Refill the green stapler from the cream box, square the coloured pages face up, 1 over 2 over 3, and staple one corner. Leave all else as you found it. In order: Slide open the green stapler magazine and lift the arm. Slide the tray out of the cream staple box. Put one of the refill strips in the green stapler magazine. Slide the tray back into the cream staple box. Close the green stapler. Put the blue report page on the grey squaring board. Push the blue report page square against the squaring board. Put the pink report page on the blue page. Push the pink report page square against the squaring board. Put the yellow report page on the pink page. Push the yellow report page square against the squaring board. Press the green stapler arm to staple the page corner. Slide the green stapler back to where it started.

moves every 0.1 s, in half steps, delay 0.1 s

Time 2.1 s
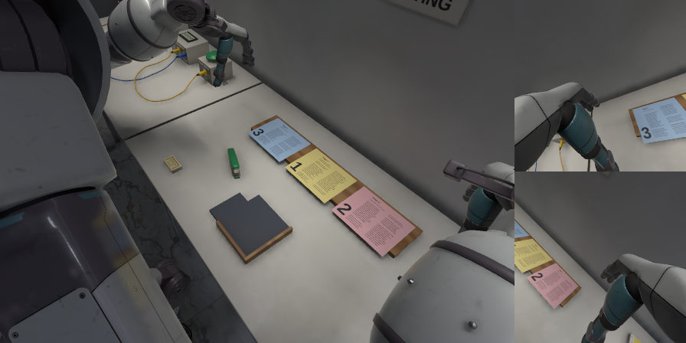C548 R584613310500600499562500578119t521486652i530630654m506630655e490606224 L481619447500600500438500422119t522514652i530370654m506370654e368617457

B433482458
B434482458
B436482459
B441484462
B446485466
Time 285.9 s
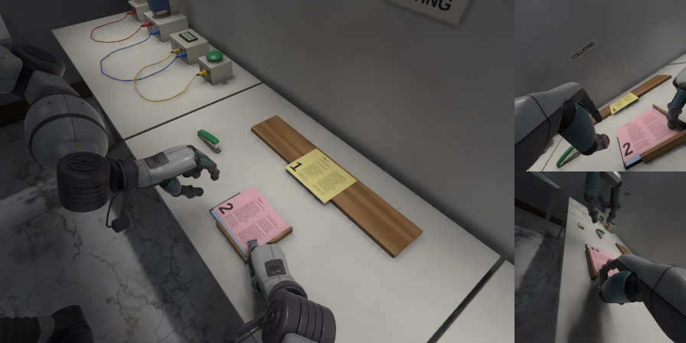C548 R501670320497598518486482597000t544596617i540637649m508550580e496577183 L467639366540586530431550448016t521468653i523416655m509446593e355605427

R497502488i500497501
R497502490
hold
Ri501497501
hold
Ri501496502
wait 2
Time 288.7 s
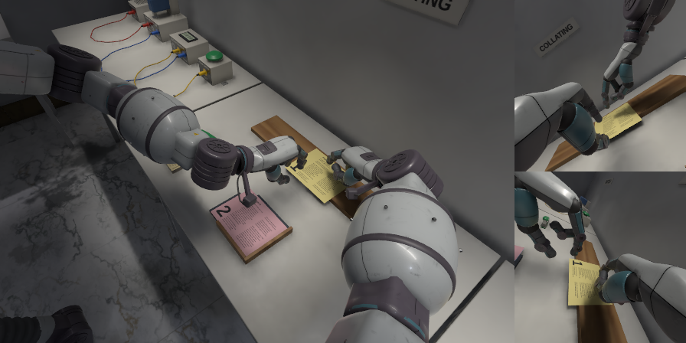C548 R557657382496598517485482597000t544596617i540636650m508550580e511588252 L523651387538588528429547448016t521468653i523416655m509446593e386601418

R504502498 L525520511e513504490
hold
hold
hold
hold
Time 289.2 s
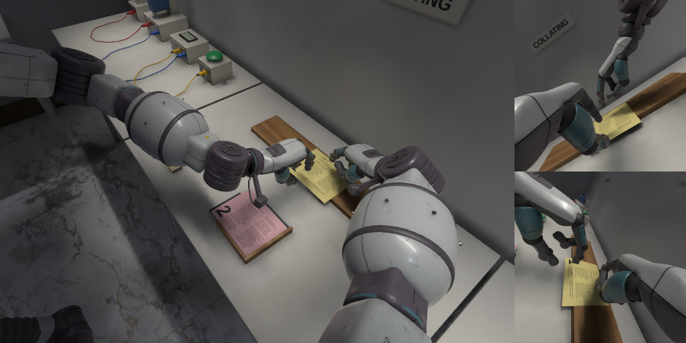C548 R557657382497598517485482597000t544596617i540636650m508550580e511588252 L526654388538588528429548448016t521468653i523416655m509446593e388601417

hold
hold
hold
L500500498
L502500498
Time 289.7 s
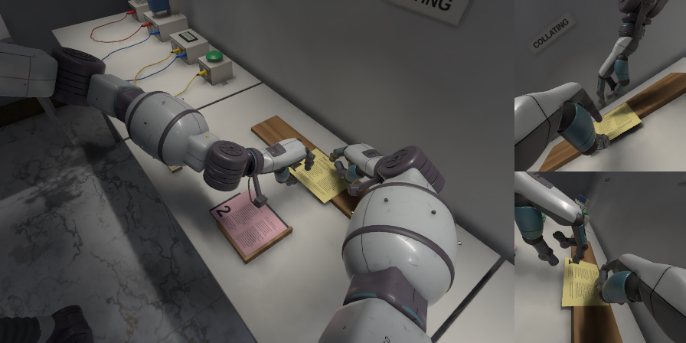C548 R557657382497598517485482597000t544596617i540636650m508550580e511588252 L526654388538588528429548448016t521468653i523416655m509446593e388602417

L502500498
hold
hold
R498516502 L506514499502498496500
R495532507 L512528501505498491500
R491544507 L514538500507500491500
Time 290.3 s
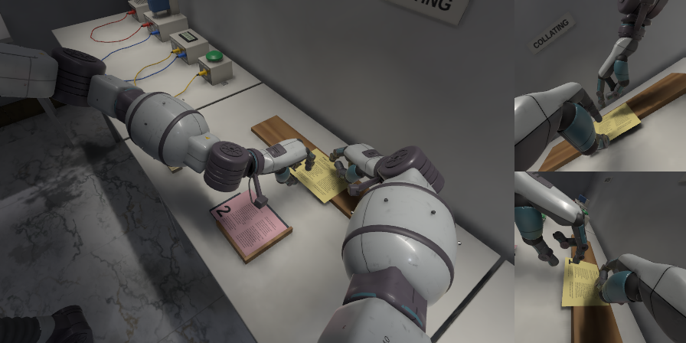C548 R557659382497598518485482597000t544596617i540636650m508550580e510590253 L527656388540587529431549448016t521468653i523416655m509446593e389604415

R495536509500498500500 L514532500507500491500
R496520504 L508518501
R498508500 L502508500502500498500
hold
R498500500
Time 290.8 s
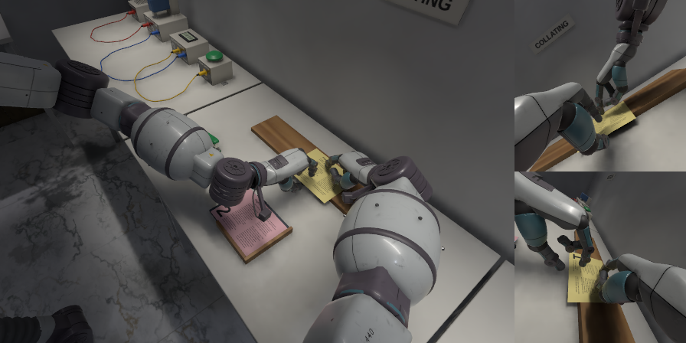C548 R556665383497598518485482597000t544596617i540636650m508550580e508593255 L530661388544584533433555450016t521468653i523416655m509446593e389607412

hold
hold
L500502502
Le502494504
hold
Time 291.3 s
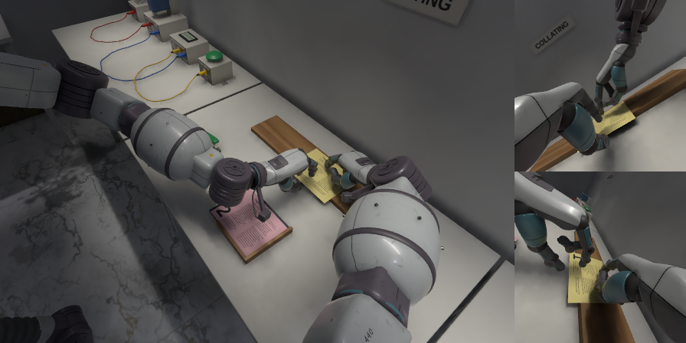C548 R556665383497598517485482597000t544596617i540636650m508550580e508593255 L530661388544584533433555450016t521468653i523416655m509446593e389607412

hold
hold
hold
R500502500
R500506500
R500510500
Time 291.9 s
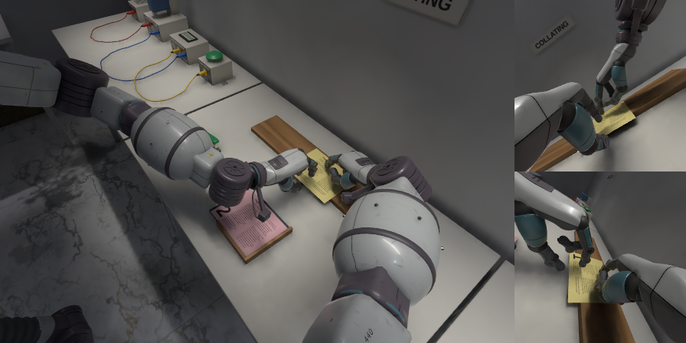C548 R556666383497598517485482597000t544596617i540636650m508550580e508593255 L530661388544584533433555450016t521468653i523416655m509446593e390606413

R500510500
R500510500
R500510500
R500510500
R500508500
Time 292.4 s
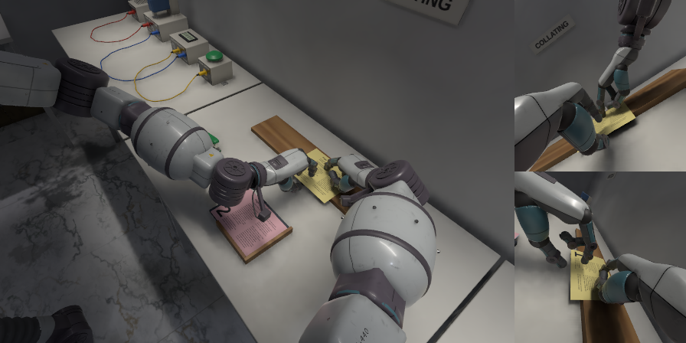C548 R556668383497598518485482597000t544596617i540636650m508550580e508594256 L530661388544584533433555450016t521468653i523416655m509446593e390606413

R500500500
hold
hold
hold
hold
hold
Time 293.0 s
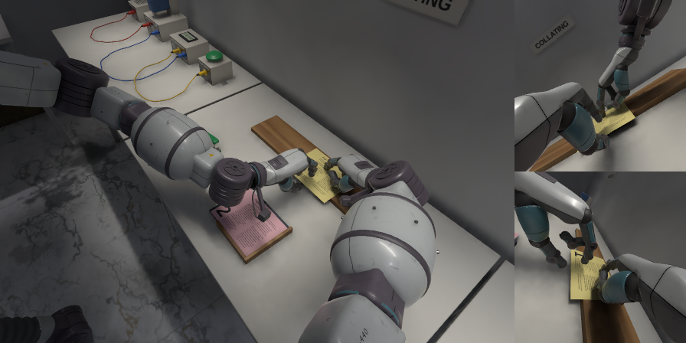C548 R556668383497598518485482597000t544596617i540636650m508550580e508594256 L530661388544584533433555450016t521468653i523416655m509446593e390606413

hold
Ri499499500 L502504502
L502508502
L502510502
L500510500
L500510500
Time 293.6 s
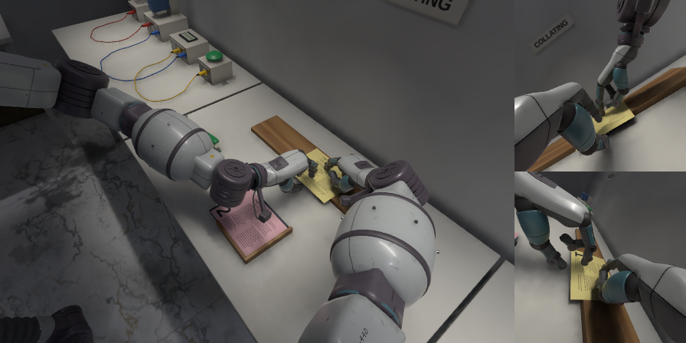C548 R556668383497598518485482597000t544596617i540636649m508550580e508594256 L530663389544584533433555450016t521468653i523416655m509446593e390607412

L500510500
L500500500
hold
Ri501500500
hold
hold
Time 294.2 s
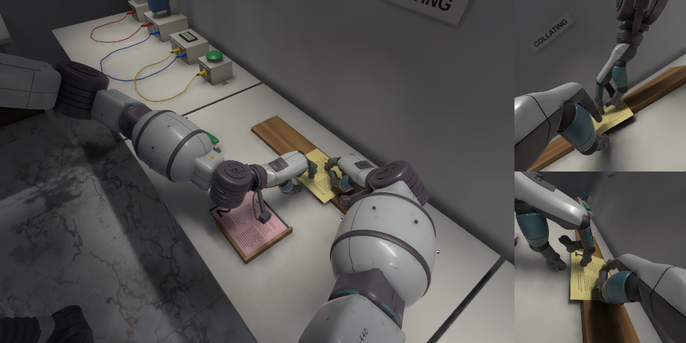C548 R556668383497598518485482597000t544596617i540636649m508550580e508594256 L530663388544584533433555450016t521467653i523416655m509446593e389607412

Lt500501500
hold
L504500502
R500502500 L509500505
R500504500 L511500509
L511500509
L509498507504500496500
Ri499500501 L502492502507500489500
